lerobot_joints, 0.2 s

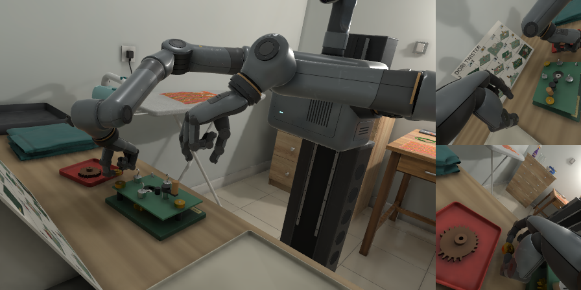R joints 82 48 -95 72 112 -102 -158, 561 -275 25, 2 -3 -100, -97 -26 -1, 9, tips 17 28 107, 25 64 109, 6 44 65, -13 42 58. L joints 77 69 -68 127 65 -64 55, 547 64 207, 0 1 -100, -89 45 0, 17, tips 16 -23 123, 26 -70 125, 6 -43 75, -13 -40 67. Torso joints 597. Camera 917 500 426, -65 -69 -32, -75 65 13
{"right_j1.pos": 81.7, "right_j2.pos": 48.0, "right_j3.pos": -95.0, "right_j4.pos": 71.7, "right_j5.pos": 111.9, "right_j6.pos": -102.4, "right_j7.pos": -157.7, "right_grip.pos": 10, "right_thumb_x.pos": 17.1, "right_thumb_y.pos": 27.9, "right_thumb_z.pos": 107.1, "right_index_x.pos": 25.5, "right_index_y.pos": 63.7, "right_index_z.pos": 108.7, "right_middle_x.pos": 5.6, "right_middle_y.pos": 44.1, "right_middle_z.pos": 65.2, "right_ring_x.pos": -13.4, "right_ring_y.pos": 41.9, "right_ring_z.pos": 57.9, "left_j1.pos": 76.5, "left_j2.pos": 69.1, "left_j3.pos": -67.8, "left_j4.pos": 127.0, "left_j5.pos": 65.4, "left_j6.pos": -64.1, "left_j7.pos": 54.7, "left_grip.pos": 18, "left_thumb_x.pos": 16.4, "left_thumb_y.pos": -22.7, "left_thumb_z.pos": 123.3, "left_index_x.pos": 25.6, "left_index_y.pos": -69.9, "left_index_z.pos": 125.0, "left_middle_x.pos": 5.6, "left_middle_y.pos": -43.4, "left_middle_z.pos": 74.7, "left_ring_x.pos": -13.1, "left_ring_y.pos": -40.1, "left_ring_z.pos": 66.6, "t1.pos": 596.9}

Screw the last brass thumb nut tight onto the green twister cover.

{"right_j1.pos": 81.5, "right_j2.pos": 48.1, "right_j3.pos": -94.6, "right_j4.pos": 71.2, "right_j5.pos": 112.7, "right_j6.pos": -102.6, "right_j7.pos": -157.5, "right_grip.pos": 6, "right_thumb_x.pos": 18.3, "right_thumb_y.pos": 29.0, "right_thumb_z.pos": 106.2, "right_index_x.pos": 25.5, "right_index_y.pos": 59.9, "right_index_z.pos": 107.3, "right_middle_x.pos": 5.6, "right_middle_y.pos": 44.1, "right_middle_z.pos": 65.1, "right_ring_x.pos": -13.3, "right_ring_y.pos": 41.9, "right_ring_z.pos": 57.9, "left_j1.pos": 76.5, "left_j2.pos": 69.1, "left_j3.pos": -67.8, "left_j4.pos": 127.1, "left_j5.pos": 65.4, "left_j6.pos": -64.1, "left_j7.pos": 54.7, "left_grip.pos": 19, "left_thumb_x.pos": 16.6, "left_thumb_y.pos": -23.0, "left_thumb_z.pos": 123.3, "left_index_x.pos": 26.2, "left_index_y.pos": -69.3, "left_index_z.pos": 125.0, "left_middle_x.pos": 5.6, "left_middle_y.pos": -43.4, "left_middle_z.pos": 74.9, "left_ring_x.pos": -13.2, "left_ring_y.pos": -40.0, "left_ring_z.pos": 66.7, "t1.pos": 596.9}
